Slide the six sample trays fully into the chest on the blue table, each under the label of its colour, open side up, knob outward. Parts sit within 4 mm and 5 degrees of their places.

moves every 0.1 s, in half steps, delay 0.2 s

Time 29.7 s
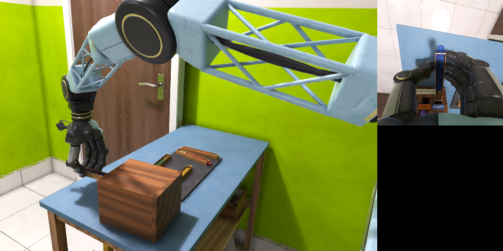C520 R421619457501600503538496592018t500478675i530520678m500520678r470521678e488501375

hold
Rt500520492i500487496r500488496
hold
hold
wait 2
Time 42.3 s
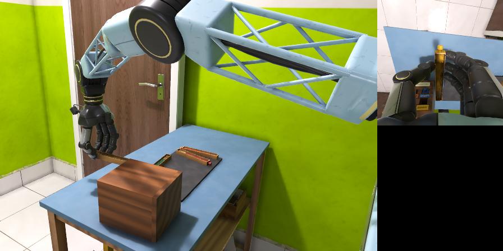C520 R422608468502600503539497592018t500478675i530519678m500519678r470520678e491503382

R500498455
R511496470
R514500485500500500500
R513500493
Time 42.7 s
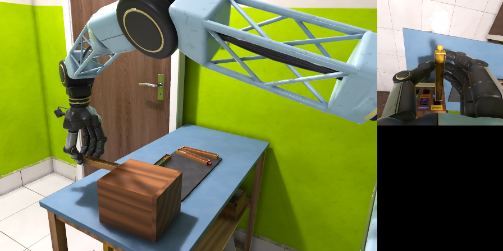C520 R420608458501600503538497592018t500478675i530519678m500519678r470520678e489498375

R508498497
hold
hold
hold
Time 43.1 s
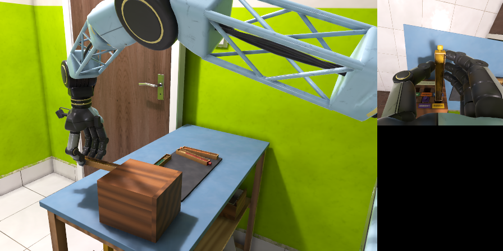C520 R421608457501600503538497592018t500478675i530519678m500519678r470520678e489495373

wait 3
R502502501
R502502501500502500500
R506502501
R510500498500504500500
R516500495
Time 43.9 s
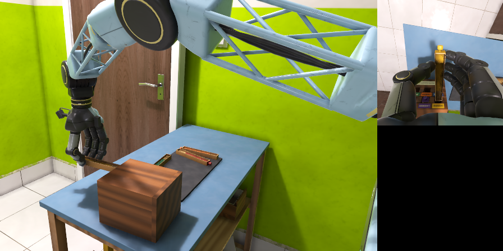C520 R422608457501600503539497592018t500478675i530519678m500519678r470520678e489495373

R520500492
R514498494
R509498496
R505500498
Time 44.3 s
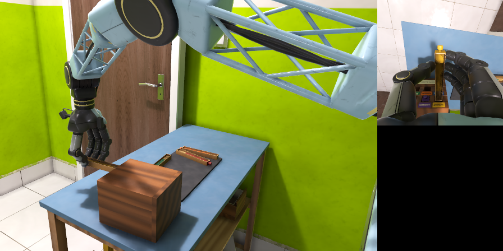C520 R425609456501600503540497591018t500478675i530519678m500519678r470520678e490492372

hold
Rt500520492
hold
Rt500519493m500488496
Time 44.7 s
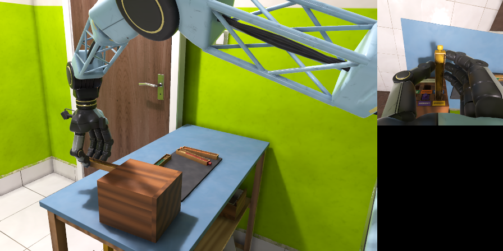C520 R426608456501600503540497591018t500477675i530519678m500519678r470520678e490491371

R508498497t500517494i500490496m500489496r500491496
R520500492t500515495m500490497r500492497
R534500486t500514495i500491497m500491497
R546500480t500513496i500492497r500493498
R554498478m500492497
R552498477t500509497i500494498m500494498r500495498
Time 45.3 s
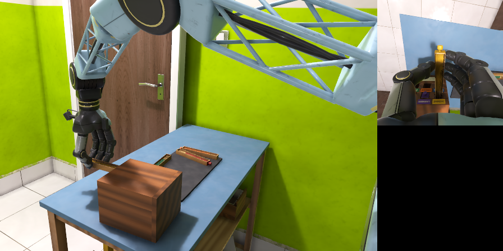C520 R431609454501600503540497591019t500477676i530519678m500519678r470520677e491486369

R540500482t500503499i500498499m500498499r500498499
R526500488t500500499i500501500m500501500r500501500
R513500496t500500499
R505498498t500500499
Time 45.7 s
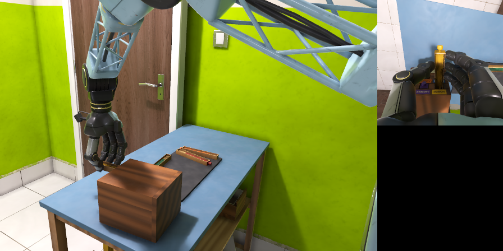C520 R440609450501600503540497591021t500476676i530519678m500520678r470521678e493479366

Rt500499500i500501500m500501500r500501500
Rt500498500i500503500m500503500r500503500
Rt500497500i500504500m500504500r500504500
Ri500502500r500502500
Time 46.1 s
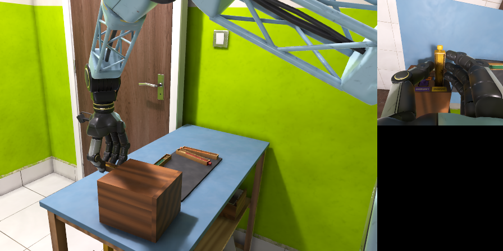C520 R441608449501600503540497591024t500474676i530521678m500521679r470522678e493478365

Rt500499500i500503500m500503500
R497500501t500499500i500503499r500501500
R486500506m500502499r500502500
R471500512i500502500e489526504
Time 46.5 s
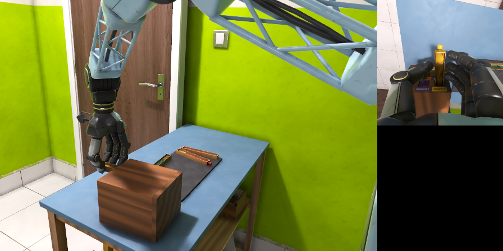C520 R441608449501600503540497591030t500472676i530525678m500526679r470525678e493478365

R448500523
R429502529m500501500
R418502535
R420502529
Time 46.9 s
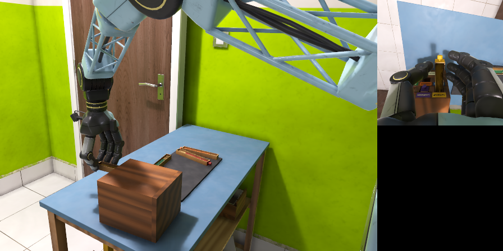C520 R431608453502600503540497591032t500471676i530527678m500527678r470527678e491487369

R435502510499498502500
R453504490496498503500
R476506477496498504500
R497506470496498504500
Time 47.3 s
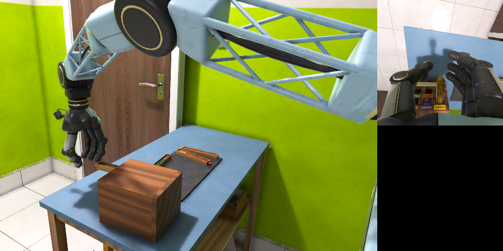C520 R417609456502600502539498592032t500471676i530527678m500527678r470527678e489499375

R524504470
R545498473
R560496474
R567496473e510440462
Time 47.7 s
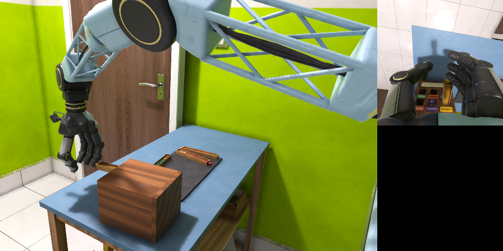C520 R421610450500600500539500592032t500471676i530527678m500527678r470527678e489493371

R568498471
R565496472
R555496479
R542498483
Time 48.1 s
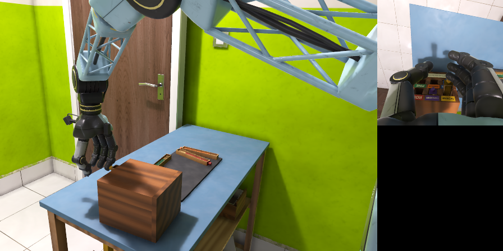C520 R435610444500600500539500592032t500471676i530527678m500527678r470527678e492481364

R523500489
R512500495
hold
hold
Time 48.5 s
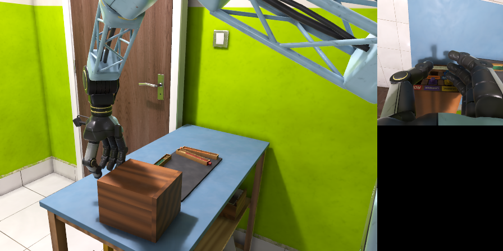C520 R441609442500600500539500592032t500471676i530527678m500527678r470527678e494476363

R500500500
hold
R502500501500498500500
R504500511500492500500
R507500526500484500500
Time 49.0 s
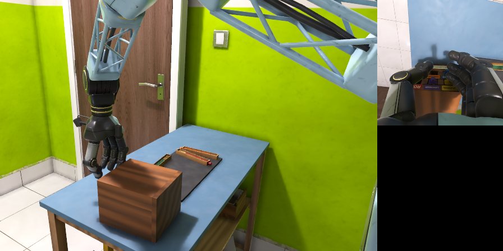C520 R441609442500600500538500592032t500471676i530527678m500527678r470527678e494476363

R512500551500470500500
R517502573500456500500
R524506590500442500500
R530510596500432500500
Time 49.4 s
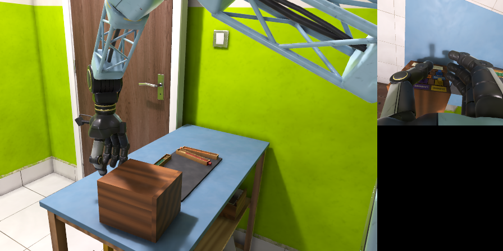C520 R443609451501600500519500598032t500471676i530527678m500527678r470527678e496478371

R537512595502426501500e533520581
R545512594501424503500e536520581
R552516589499424502500e544516578
R561518584500424500500
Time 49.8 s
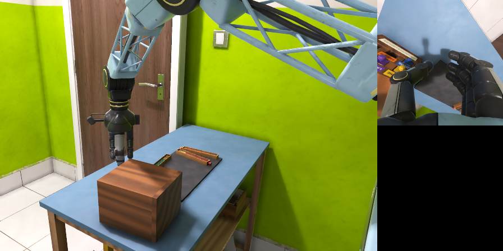C520 R450612471501600500468500595032t500471676i530527678m500527678r470527678e502482388

R567518572502424501500
R571516558502426501500
R566514542502436501500
R555514528500446500500
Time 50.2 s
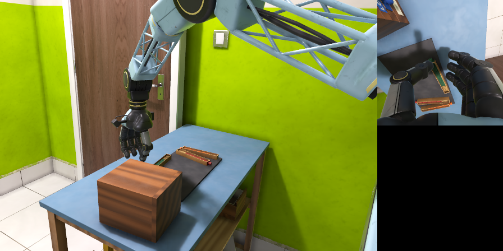C520 R463616486501600500423500564032t500471676i530527678m500527678r470527678e512484403

R538520514500462500500
R524526510500478500500
R510530503500490500500
R504526502
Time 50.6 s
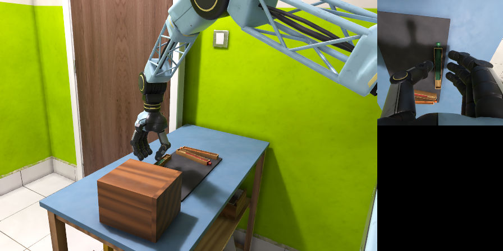C520 R472620490500600500408500539032t500471676i530527678m500527678r470527678e518483409

R501516498
hold
R500500500
hold
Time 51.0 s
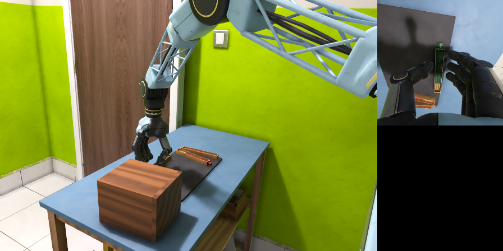C520 R472624490500600500407500538032t500471676i530527678m500527678r470527678e518485410

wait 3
R501500498
R502502496
R503512495
R503522495
R502530496
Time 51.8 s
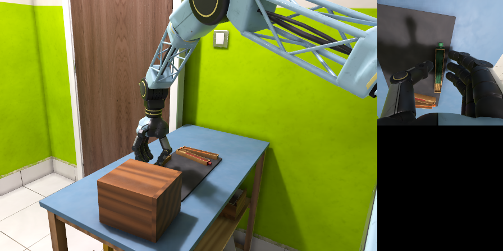C520 R472624490500600500407500538032t500471676i530527678m500527678r470527678e518486410

R500528500
R500520500
R500512500
hold
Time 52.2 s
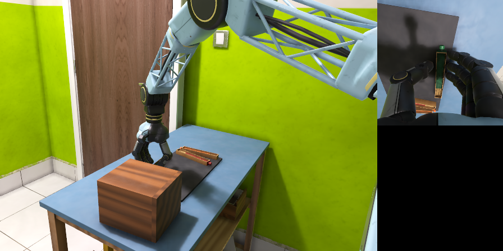C520 R473630489501600500407500538032t500471676i530527678m500527678r470527678e517489411

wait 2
R500500500t500501500i500498500m500499500r500499500
Rt500504500i500495500m500496500r500496500
Ri500495500
Rt500504500i500495500m500496500r500496500
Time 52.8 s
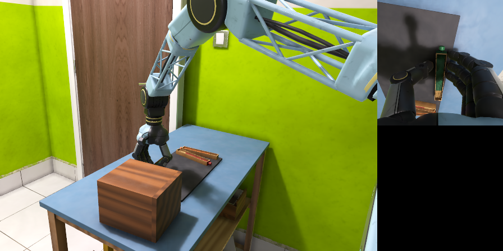C520 R473631489500600500407500538031t500472676i530526678m500527678r470526678e517489411

Rt500504500i500495500m500496500r500496500
Rt500504500i500495500m500496500r500496500
Rt500499500i500500499m500496500r500499500
Rt500501500i500498499m500501500
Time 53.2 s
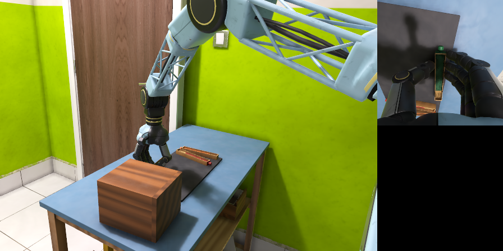C520 R473631489500600500407500538022t500476676i530520679m500521678r470521678e517489411

Rt500509497i500495498m500497499r500496499
Rt500518493i500491497m500493497r500492497
R500498500t500523490i500488496m500489496r500489496
R500486500t500521491r500488496
R498470499500502500500t500520492i500487496
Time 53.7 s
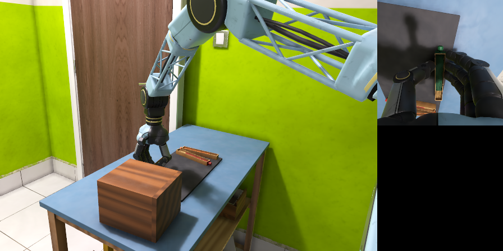C520 R473631489500600500407500538019t500478675i530520678m500521678r470521678e517489411

R490454493502506501500e495470479
R478448482500512500500e487468469
R454460468500522500500
R433478460500532500500
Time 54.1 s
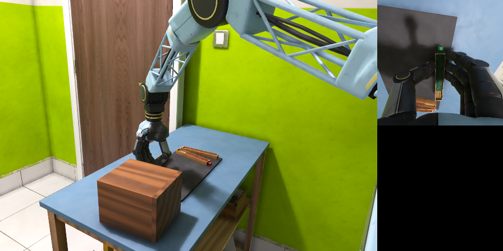C520 R471624488500600501409500540019t500478675i530519678m500520677r470521678e516484408

R415492451500542500500
R410496448500552500500
R406496446502556501500
R406498446502556501500
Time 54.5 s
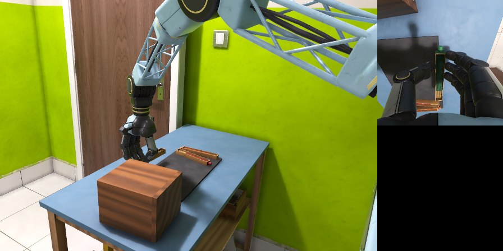C520 R457620480500600501422500562019t500478675i530519678m500520677r470521678e508486398

R403498447501554503500
R406498446499556502500
R409498445500556500500
R409496441502556501500e453544443
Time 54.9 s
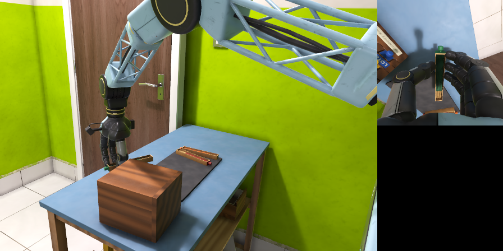C520 R438619469500600501452498588019t500478675i530519678m500520677r470521678e498493388

R412498436502556501500
R418498432502556501500
R431498427502556501500
R446498421502554501500
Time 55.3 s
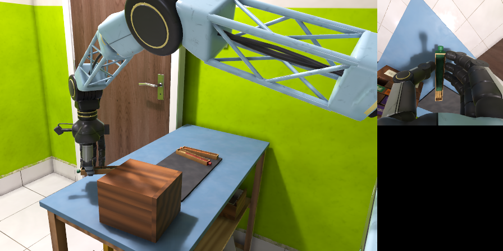C520 R419618456500600502491498600019t500478675i530519678m500520677r470521678e489501377

R470498427502548501500
R490500439500538500500
R507500459500526500500
R512498472500516500500
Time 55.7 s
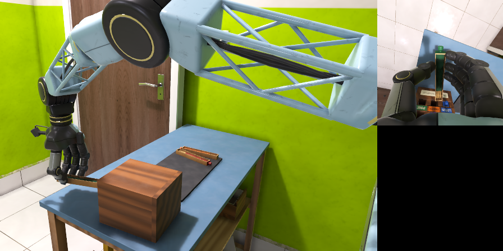C520 R410618441501600504528496596019t500478675i530519678m500520677r470521678e485501365

R513498484500508500500
R511500492
R508500497498500499500
hold
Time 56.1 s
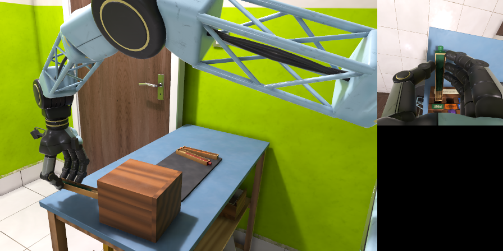C520 R412618436501600504538496592019t500478675i530519678m500520677r470521678e484497361

hold
hold
hold
hold
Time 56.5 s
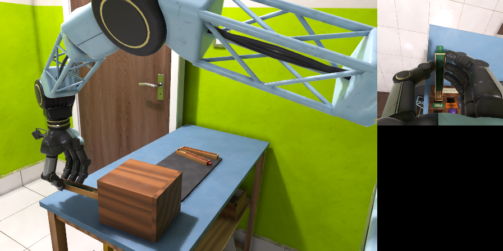C520 R413618436502600503538497593019t500478675i530519678m500520677r470521678e485497361

hold
R499500502500502500500
R501500503500504500500
R504500500
R508500497502502501500
R513500496502502501500
R517500493
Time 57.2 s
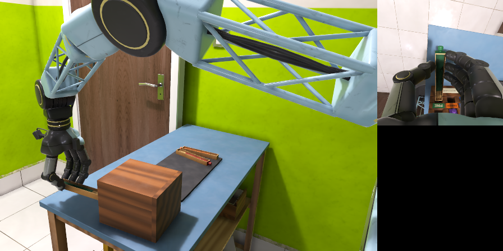C520 R413618436502600503539497592019t500478675i530519678m500520677r470521678e485497361

R513500496t500519493i500488496m500489496r500488496
R509498496
hold
R503500499
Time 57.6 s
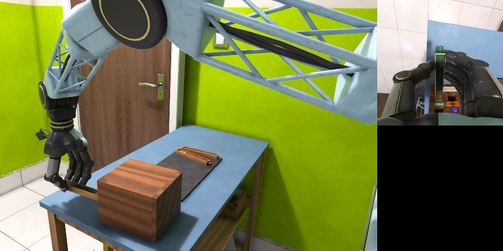C520 R416619435501600504540496591019t500478675i530519678m500520677r470520678e485494359

hold
hold
R508498497
R520498492t500516494i500490497m500491497r500489496
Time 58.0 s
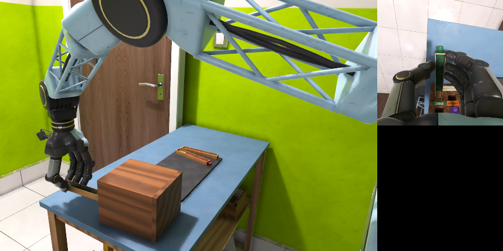C520 R416619434501600504540496591019t500478675i530519678m500520677r470520678e485494359

R535498484t500515494r500490496
R548500479t500515495
R555500476t500514495i500491497m500492497r500491497e507462472
R554500478t500511497i500493498m500494498r500493498e508464475
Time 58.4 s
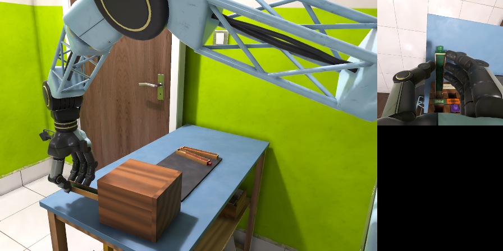C520 R421619432501600503540496591019t500478675i530519678m500520677r470520678e486488356

R542500483t500504498i500498499m500498499r500498499
R528500489t500500499i500501500m500501500r500501500
R514500494
Rt500500499m500501500
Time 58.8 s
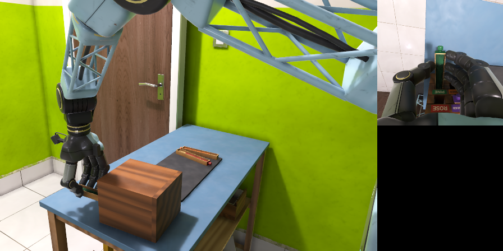C520 R431619428501600504540496592021t500477676i530520678m500521678r470521678e488481353

Rt500499500i500501500r500501500
Rt500498500i500503500m500503500r500503500
Rt500498500m500502500
hold
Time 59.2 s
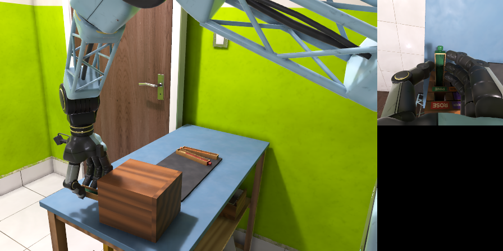C520 R432619428501600503540496592024t500475675i530522678m500522678r470523678e488481352

Ri500502500m500501500
R497500501t500498501i500503500m500502500r500501500
R488500505t500498501m500503500r500502500
R471500512
R448498523t500498500
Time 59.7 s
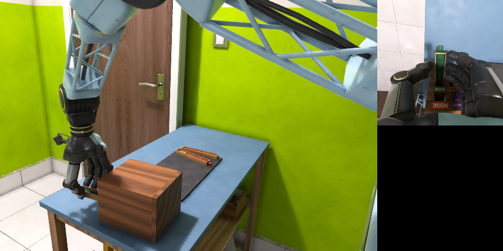C520 R432619428501600503540496591029t500473676i530525678m500525678r470525678e488482353

R428498531
R419502533t500499500
R420502529
R436504511497498501500
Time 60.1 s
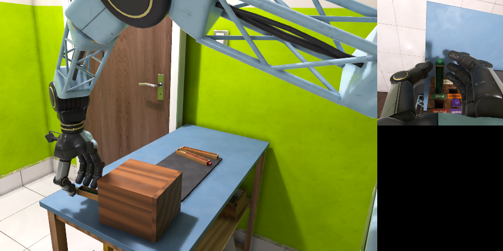C520 R420618433502600503540496591033t500471676i530526678m500527678r470527678e485493358

R455506491496498503500
R477508475496498504500
R496506469
R521500471498498504500
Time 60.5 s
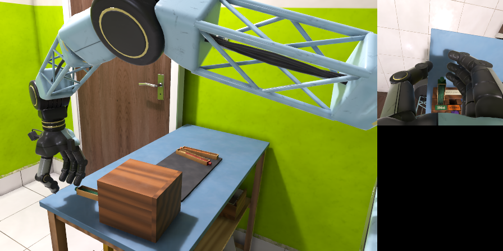C520 R408620434502600502539498592033t500471676i530527678m500527678r470527678e484501362

R545498473
R562498475e509444469
R567498473
R568498471
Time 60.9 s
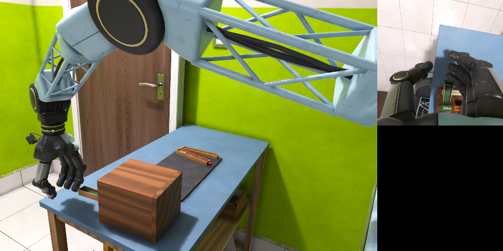C520 R414620428500600500538500592033t500471676i530527678m500527678r470527678e485492356

R564496474
R554496478
R540498482
R525500490
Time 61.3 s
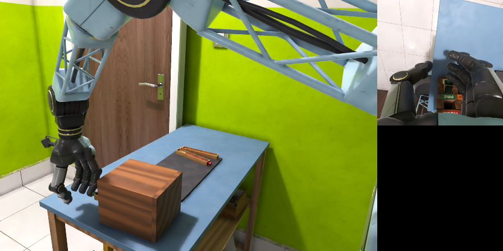C520 R427620422499600500538500592033t500471676i530527678m500527678r470527678e488481352

R513500496
hold
hold
hold
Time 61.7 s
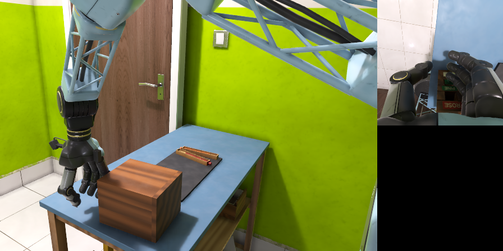C520 R432620420500600500538500592033t500471676i530527678m500527678r470527678e489478351

R498494517500494500500
R497488537500484500500
R501476570500470500500
R503466596500456500500
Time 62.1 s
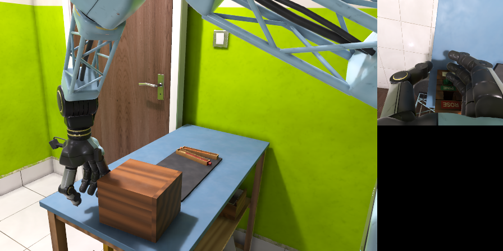C520 R432619424500600500534500594033t500471676i530527678m500527678r470527678e490479353

R517456614500442500500e524502581
R530454618500432500500e533496586
R546460613500428500500
R563470607500426500500
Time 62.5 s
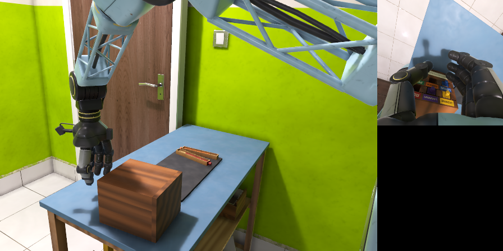C520 R434611445500600500495500600033t500471676i530527678m500527678r470527678e494479369

R575486600500426500500
R580496594502426501500
R584500591502426501500
R588498589500424500500
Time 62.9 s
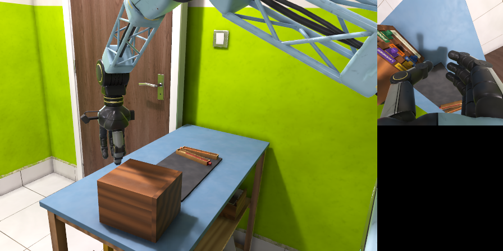C520 R449607466500600500445500584033t500471676i530527678m500527678r470527678e505476387

R590498583500424500500
R594500581500426500500e563492567
R595498579500426500500
R596498577500426500500
